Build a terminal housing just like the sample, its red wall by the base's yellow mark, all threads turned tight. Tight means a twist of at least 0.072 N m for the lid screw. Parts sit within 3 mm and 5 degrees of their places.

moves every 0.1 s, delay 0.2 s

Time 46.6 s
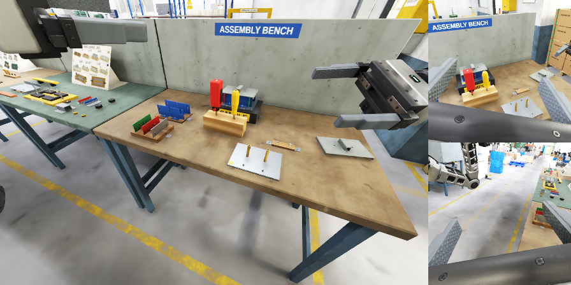C538 R548525317400507506503467594110e604576266 L468499322571507570566525430110e396559283

hold
R506499500499505499500
R515497500497512496500
R521497499495516494500
R522497499495517495500
R521497499494517496500
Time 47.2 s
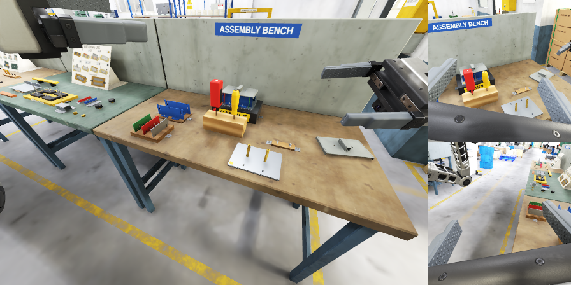C538 R555524317404514523519472594110e610574261 L468499322571507570566525430110e396559283

R522497499494517496500
R522497499494517496500
R522497499494518496500
R522497499494518496500
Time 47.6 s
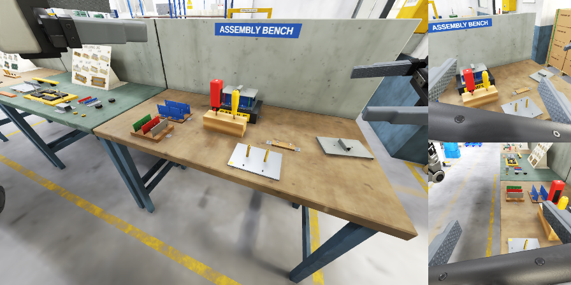C538 R563523316413521543539478589110e617570250 L468499322571507570566525430110e396559283

R523498499493517497500
R523498499493517498500
R523498498493517498500
R523499497493517498500
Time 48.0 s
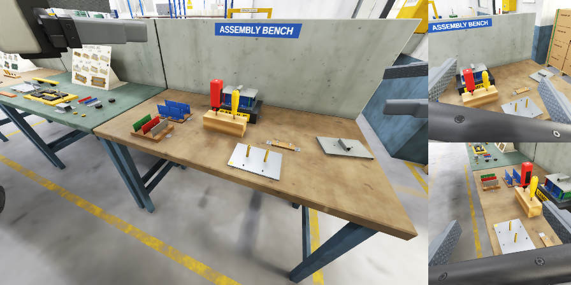C538 R573522316428531563561484578110e622565242 L468499322571507570566525430110e396559283

R523499497493517499500
R523499498494518500500
R523499498493518499500
R523499497493517500500
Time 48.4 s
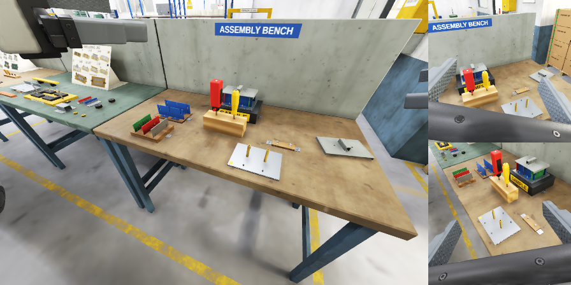C538 R584522315448539576580490560110e624562238 L468499322571507570566525430110e396559283

R523499496493517500500
R523500496493518500500
R522500496494518501500
R522500496494517502500
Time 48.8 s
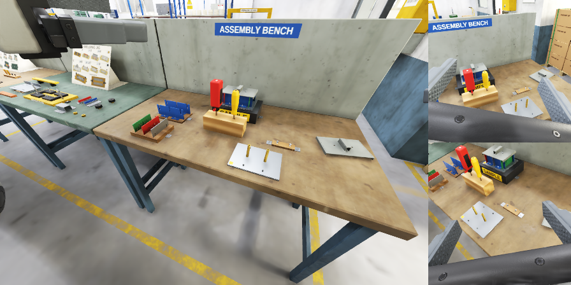C538 R594521313470548583593495537110e626557235 L468499322571507570566525430110e396559283

R523500496493517502500
R517500497495513501500
R507500499
R501500500500501500500
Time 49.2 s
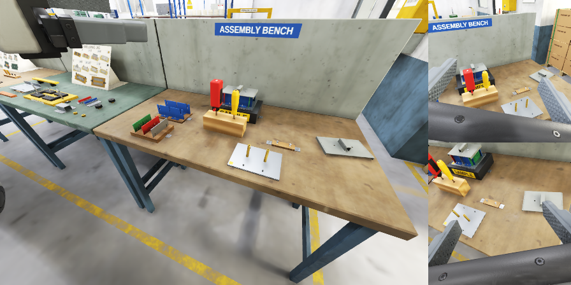C538 R603521312488554583599500514110e628553233 L468499322571507570566525430110e396559283

hold
hold
B502500503
B506500511
B513500522
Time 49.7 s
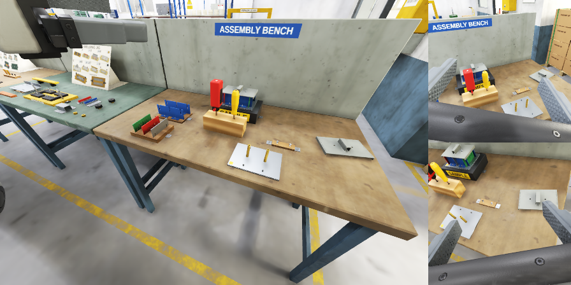C538 R603521312489554583599500513110e628553233 L468499322571507570566525430110e396559284

B520501532
B525501542
R499500502 L499500501 B530501551
L499500500 B535502559
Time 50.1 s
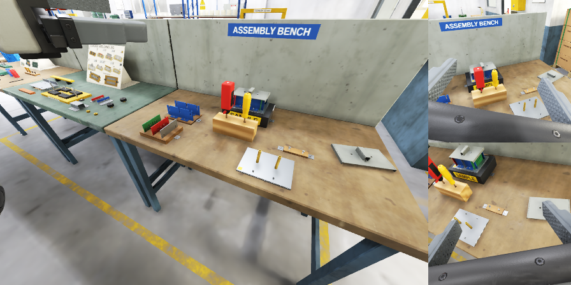C538 R603521312489554583599500513110e628553233 L468499322571507570566525430110e396559283

B539502565
L499501501 B542503571
R499500500 B544503575
L499500500 B545503577
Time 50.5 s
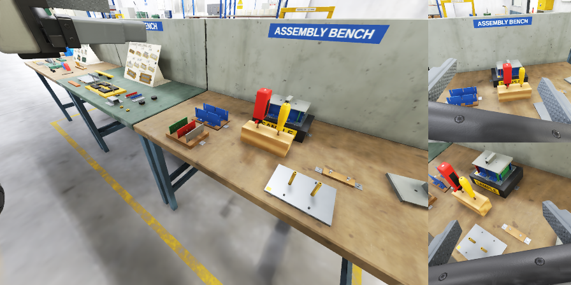C538 R603521312489554583599500513110e628552233 L468499322571507570566525430110e396559283

B546503577
R500500500 B545504576
B544503574
B542503571
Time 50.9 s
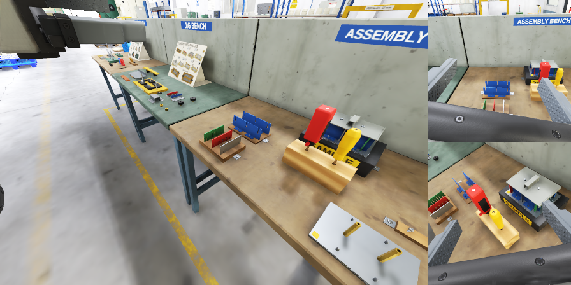C538 R603521312489554583599500513110e628552233 L468499322571507570566525430110e395559283

B539502566
B534502559
B530502551
B525501542
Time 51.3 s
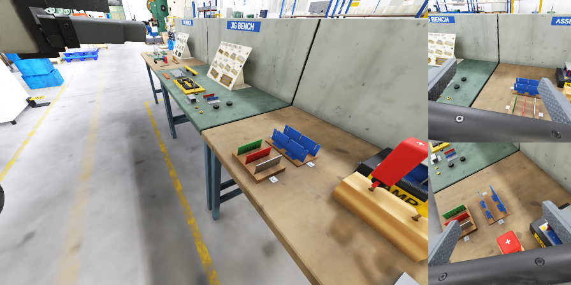C539 R603521312489554583599500513110e628552233 L468499322571507570566525430110e396559283

R501500499 B519500533
L501500499 B513500522
R501499498 B507500511
R500499498 L501500500 B502500501
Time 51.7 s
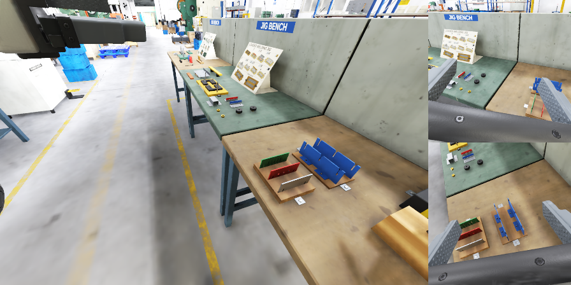C538 R603521312489554583599500513110e628553233 L468499322571507570566525430110e396559283

B500500492
B499500482
B500500472
R501500500 L501500500 B500500464
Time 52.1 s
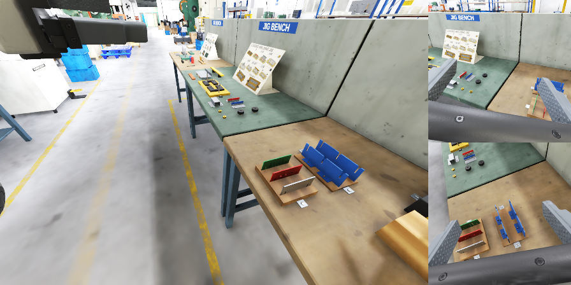C538 R603521311489554583599500513110e628553233 L468499323571507570566525430110e396559283

B500500456
R501500499 B500500448
B501500441
B501500436
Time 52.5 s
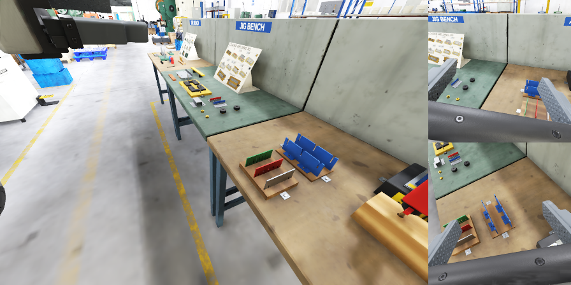C538 R604521311489554583599500513110e628553236 L469499323571507570566525430110e395559281

L501500500 B500500431
B500500426
B500500423
B500500422
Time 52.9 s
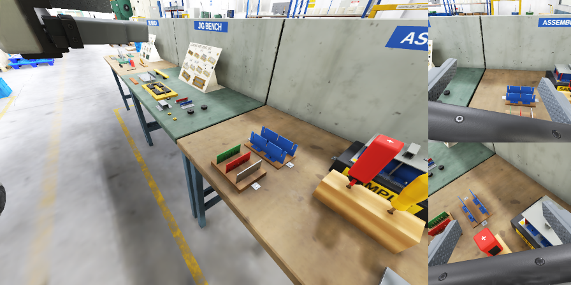C538 R604521311489554583599500513110e628553233 L469499323571507570566525430110e396559284

B500500421
R500500499 B500500421
B500500423
B500500425
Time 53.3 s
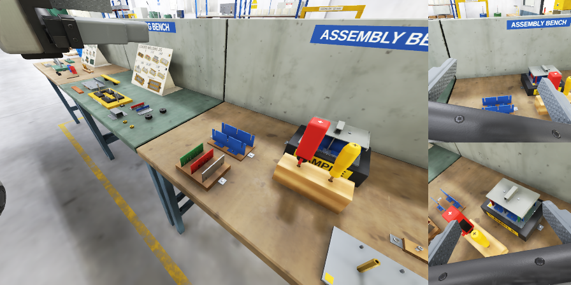C538 R604521311489554583599500513110e628553233 L469499323571507570566525430110e396559284

B500500429
B500500434
R500500501 B500500439
B500500446
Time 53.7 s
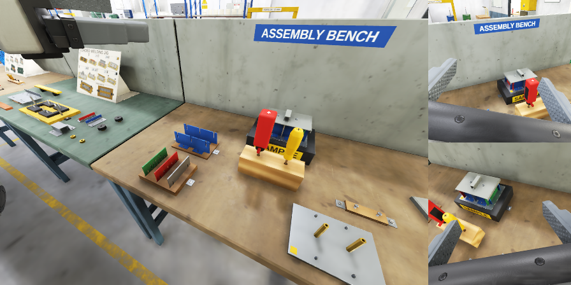C538 R604521311489554583599500513110e628553233 L469499323571507570566525430110e396559284

B500500453
L499500500 B500500461
B500500470
R499500501 B500500479
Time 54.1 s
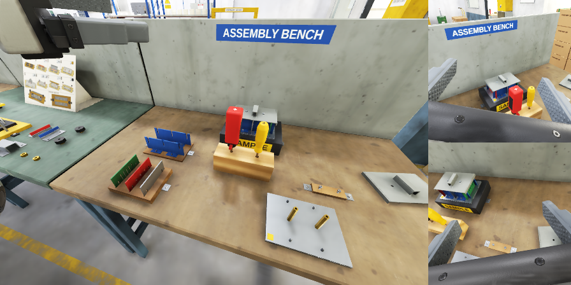C538 R604521311489554583599500513110e628553233 L469499322571507570566525430110e396559284

L499500500 B500500488
hold
L499500500
hold
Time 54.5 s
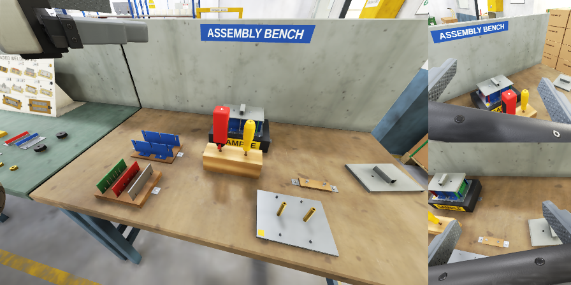C538 R603521311489554583599500513110e628553233 L468499322571507570566525430110e396559284

hold
hold
L503509510498493501460
L505519521495485502460
L505522524494483502460
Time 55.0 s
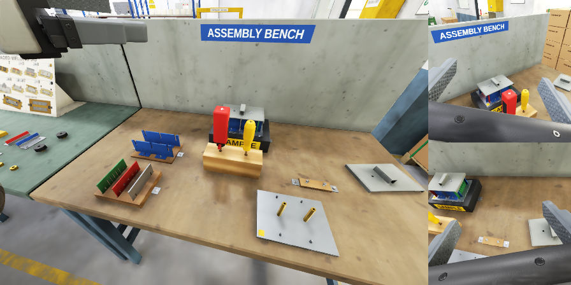C538 R603521311489554583599500513110e628553233 L468500323570507571567525431110e396559284

L504521522494483502468
L503520522494482501500
L502520522494482501500
L501520521494483501500
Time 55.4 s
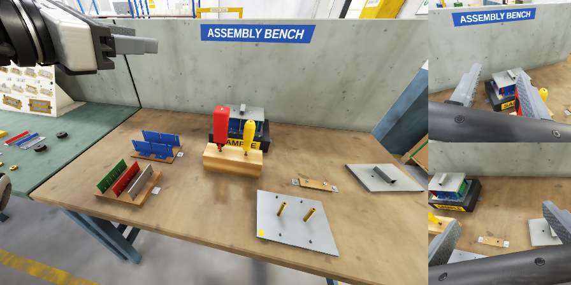C538 R603521311489554583599500513110e628553233 L471509333549516585583522448040e400557288

L500519520494483500500
L500519519494483500500
L500519518494483500500e512489512
L499518518494483499500e506481510
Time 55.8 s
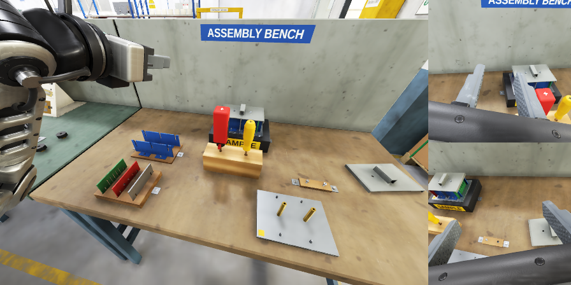C538 R603521311489554583599500513110e628553233 L471519344522526594594518473040e408556295

L497518517494483498500e506479509
L497518516494483498500e507480509
L496518516494483498500e509481509
L495517516495483498500e509481508
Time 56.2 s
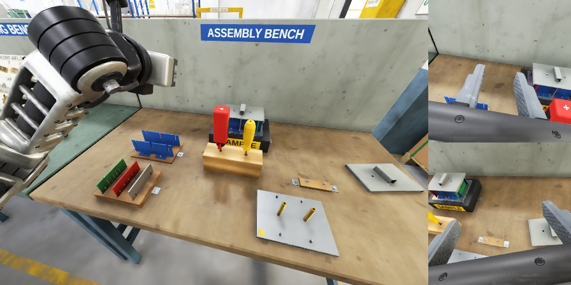C538 R603521311489554583599500513110e628553233 L470526351501533594599515494040e410547299

L495517515495483498500e511482508
L495517514495483497500e513482508
L494517513495483496500e513483507
L493516513495483496500e512484506
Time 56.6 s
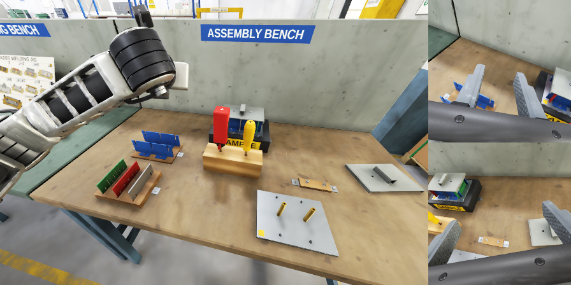C538 R603521311489554583599500513110e628553233 L468534358477541588597512519040e415539302

L493516512495483496500e513484506
L493517512495483496500e514486506
Re500500500 L492517511496483496500e514487505
L491519511497483495500e514487504
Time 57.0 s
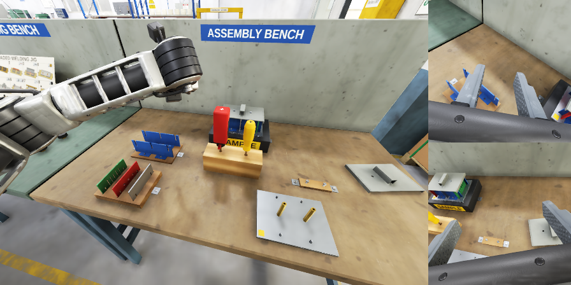C538 R603521311489554583599500513110e628553233 L465541363458549576589509544040e421532305

L491521511497483495500e512492503
L491523510497483495500e513495503
L491527509497483495500e515494503
L490528509497483495500e515497503
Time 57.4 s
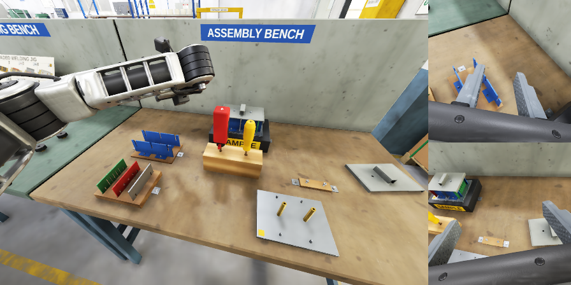C538 R603521311489554583599500513110e628553233 L461551368443556560575506566040e427529307

L489528509498484494500e514498503
L489530508498484494500e515500503
L488529508498483494500e517503503
L488529508499483494500e518507503
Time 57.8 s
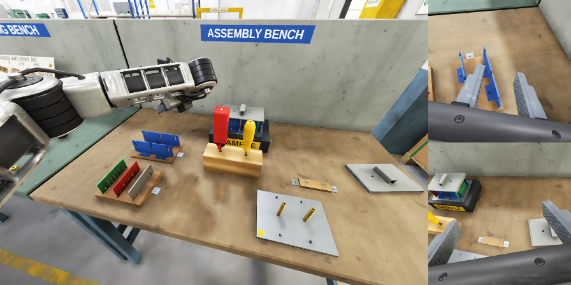C538 R603521311489554583599500513110e628553233 L456563372434563541556503583040e434527308

L488530507499483495500
L488529507500484495500
L489526506500486495500
L493516503500492497500
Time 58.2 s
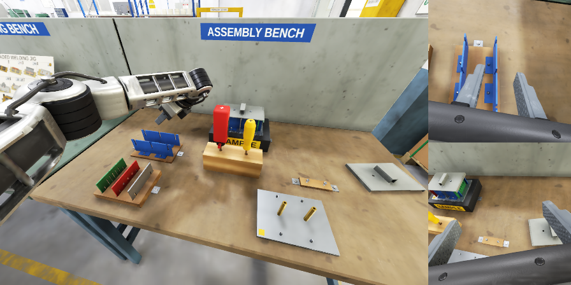C538 R603520311489554583599500513110e628552233 L450577376431570520529501596040e442532309

hold
hold
L500500500500500500500
hold
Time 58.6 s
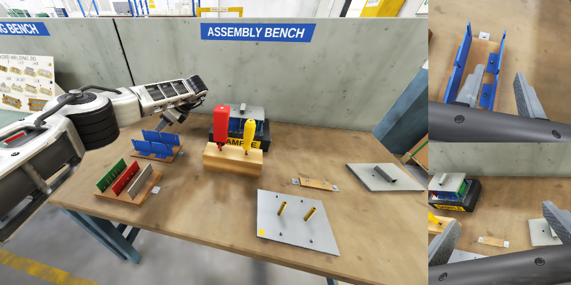C538 R603520311489554583599500513110e628552233 L448581377432572515522500598040e445534309

L498507501
L494520502
L493527502
L494525502
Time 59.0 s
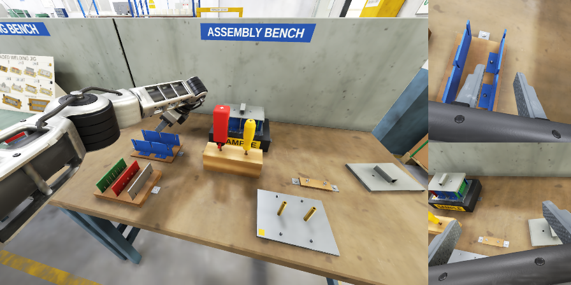C538 R603520311489554583599500513110e628552233 L447585377432572515522500598040e445536309

L496517501
hold
hold
hold
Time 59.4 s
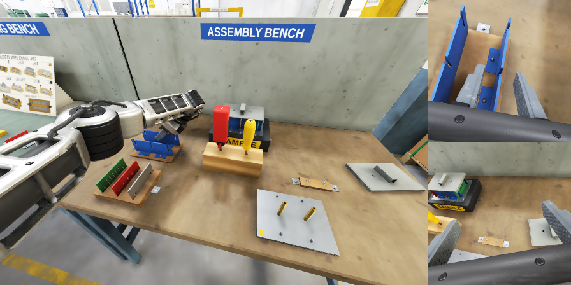C538 R603520311489554583599500513110e628552233 L445593377432572515522500598040e446540309

L500500500500500500460
hold
hold
hold
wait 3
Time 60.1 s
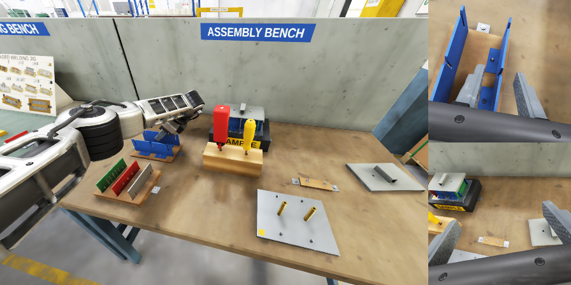C538 R603520311489554583599500513110e628552233 L445593378432572515522500598020e446540309

hold
L500498500
L500491500
L501482500500501500500
L507472497500506500500
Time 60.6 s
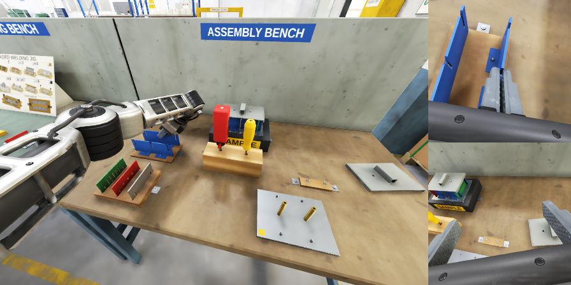C538 R603520311489554583599500513110e628552233 L445592377432572515522500598003e445540309

L514465493500512500500
L519462490500516500500
L521461489500518500500
L522460489500518500500
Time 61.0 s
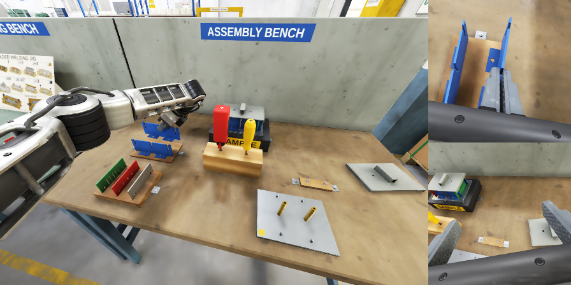C538 R603520311489554583599500513110e628552233 L449579376435572524534500594003e437531308

L522461489500518500500
L523464489500519501500
L523468489500519501500
L523470489500518500500
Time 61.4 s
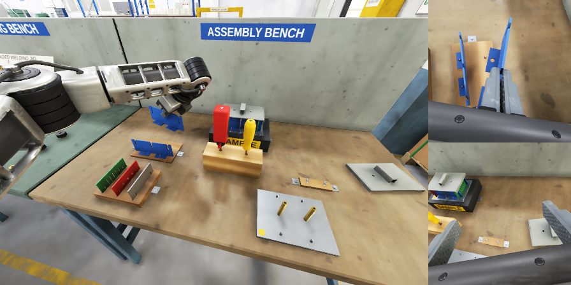C538 R603520311489554583599500513110e628552233 L459562371444572541559500580003e430522307

L523470489500518500500
L523474489500519500500
L523477488500519500500
L523479488500519500500
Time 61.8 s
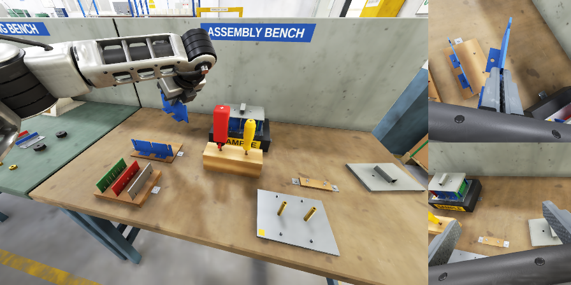C538 R603520311489554583599500513110e628552233 L471548365460572557582500557003e427515305

L524481488500519500500
L524481488500518500500
L524482487500518500500
L524481487500519500500
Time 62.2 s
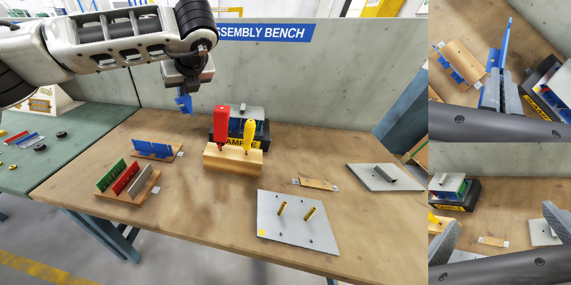C538 R603520311489554583599500513110e628552233 L481539360478572566595500531003e425511303

L523482487500519500500
L523485487500519500500
L524488486500519500500
L524493486500518500500
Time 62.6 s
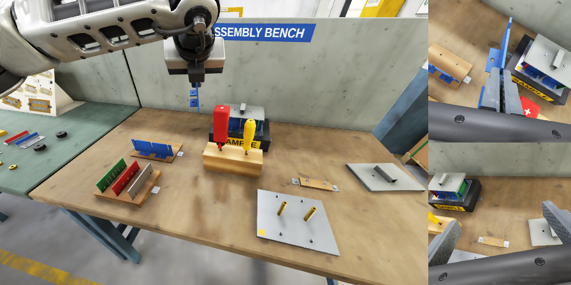C538 R603520311489554583599500513110e628552233 L491532355496572569600500506003e424509302

L524498486500518500500
L524500486500519499500
L523500485500519499500
L523499485500519500500
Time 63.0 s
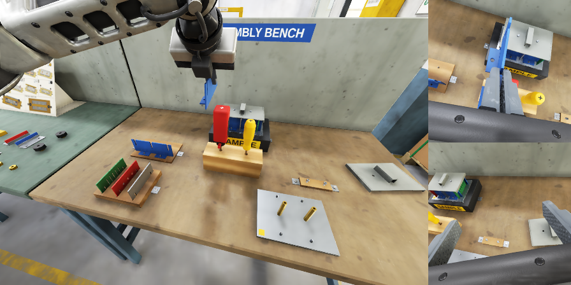C538 R603520311489554583599500513110e628552233 L501530349516572568597500477003e424510302

L524500485500519500500
L524500485501519500500
L523501484501518500500
L523505484500518500500
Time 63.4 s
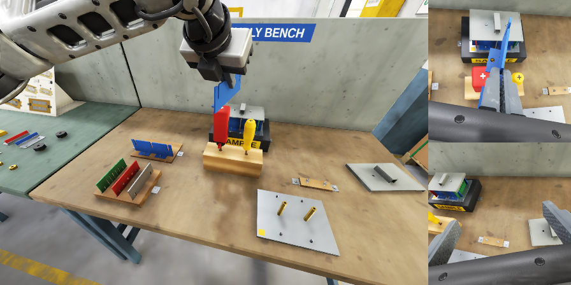C538 R603520311489554583599500513110e628552233 L512530342535572560586500450003e424512303

L523511484500519500500
L523515484500519500500
L522517483500519500500
L522523483500519500500e503514504
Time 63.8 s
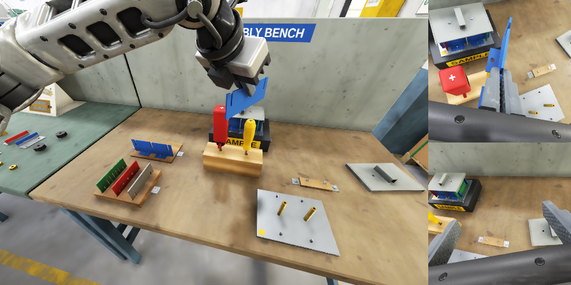C538 R603520311489554583599500513110e628552233 L522534335550572548568500427003e426517305

L522530484500519500500e506520505
L522535484500518500500e508525505
L522538483500518500500e509527504
L521539483500519500500e509525503
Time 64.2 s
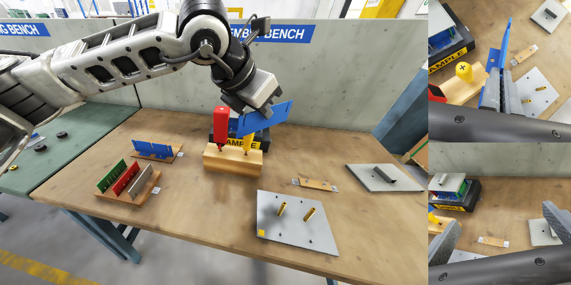C538 R603521311489554583599500513110e628553233 L533547328562572531544500410003e429527307

L521538483500519500500
L520539483500519500500
L520539483500519499500
L520539483500518499500
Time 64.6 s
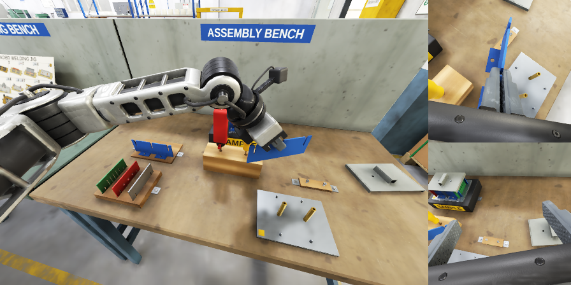C538 R603521311489554583599500513110e628553233 L542563320568572512517500401003e435538308

L520538483500518500500
L518535485500517500500
L514529488500514500500
L507516493501508500500
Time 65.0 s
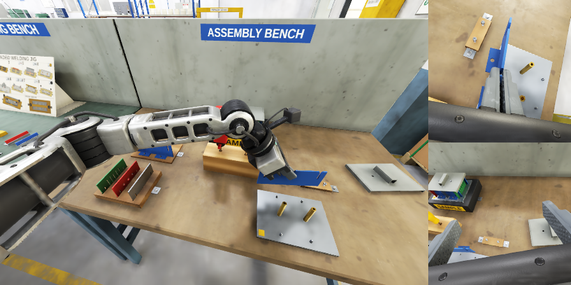C538 R603521311489554583599500513110e628553233 L551581313569572492488500401003e443549307

L502504497
hold
hold
hold
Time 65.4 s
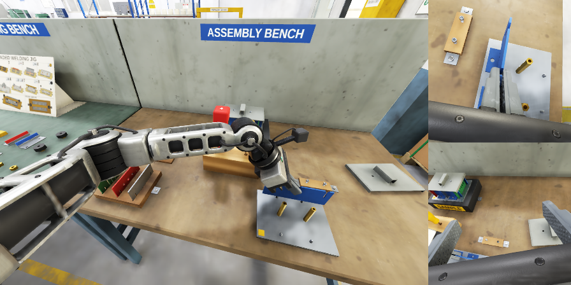C538 R603521311489554583599500513110e628553233 L554587310568572485479500402003e446552306

hold
hold
L500499501
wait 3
L499505499
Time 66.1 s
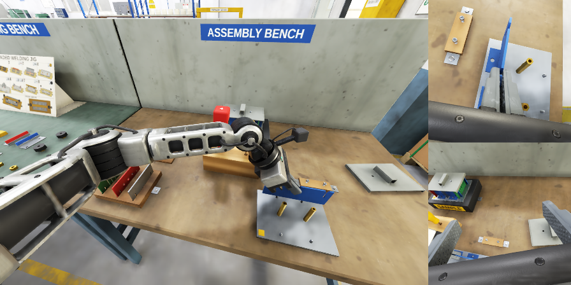C538 R603521311489554583599500513110e628553233 L554587311568572485479500402003e446552307

L499511498
L500512499
L500509500
L500507500
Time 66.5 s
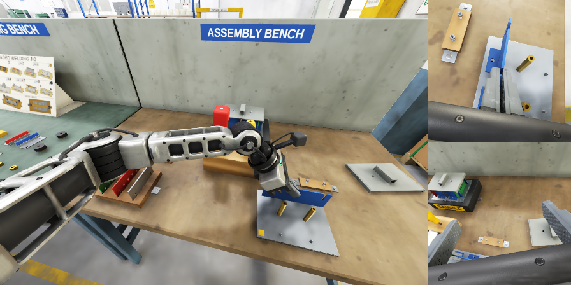C538 R603521311489554583599500513110e628553233 L554591310568572485479500402003e446554306

L500505500
L500503500
hold
hold
